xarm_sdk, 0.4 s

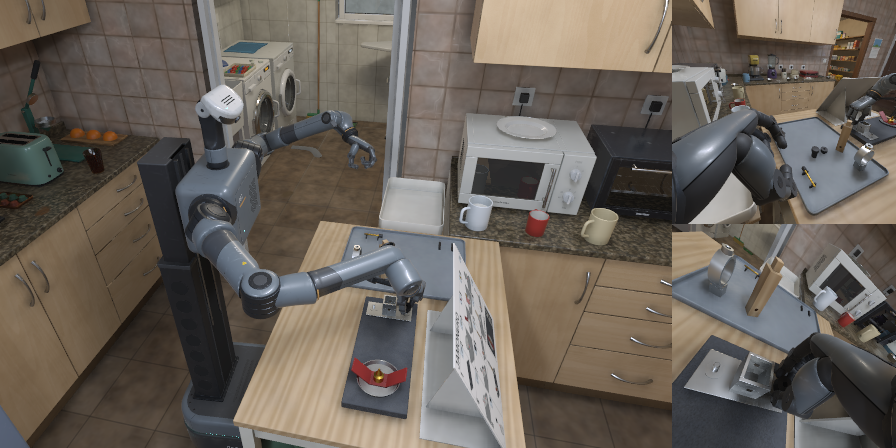R 635 -203 61, 0 0 -100, 35 94 0, 19, tips 17 28 123, 25 62 125, 6 64 124, -14 43 57. L 464 324 222, -1 -66 -75, -98 17 -13, 12, tips 17 -26 108, 26 -66 109, 6 -44 74, -13 -40 66. Base. Camera 551 -1178 1005, -10 82 -56, 99 12 0
right.set_servo_cartesian([635.2, -203.0, 61.4, 180.0, -0.1, 159.7])
right.set_gripper_position(170)
right.move_thumb(17.1, 27.6, 123.2)
right.move_index(24.9, 62.3, 124.7)
right.move_middle(5.6, 64.1, 124.5)
right.move_ring(-13.5, 42.6, 56.5)
left.set_servo_cartesian([463.6, 324.0, 222.1, -170.0, -40.0, -106.3])
left.set_gripper_position(110)
left.move_thumb(17.4, -26.1, 108.1)
left.move_index(25.7, -66.1, 108.9)
left.move_middle(5.6, -44.1, 74.4)
left.move_ring(-13.1, -40.4, 66.3)
base.move(0.0, 0.0, 0.0)

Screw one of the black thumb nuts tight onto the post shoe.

right.set_servo_cartesian([635.4, -203.0, 55.1, 180.0, 0.0, 159.7])
right.set_gripper_position(36)
right.move_thumb(18.9, 42.6, 119.0)
right.move_index(23.9, 54.5, 122.9)
right.move_middle(5.6, 58.0, 122.5)
right.move_ring(-13.3, 41.9, 57.2)
left.set_gripper_position(109)
left.move_thumb(17.4, -26.2, 108.1)
left.move_index(25.3, -66.2, 108.8)
left.move_middle(5.6, -44.1, 74.6)
left.move_ring(-13.3, -40.0, 65.8)
base.move(-0.1, 0.0, 0.0)
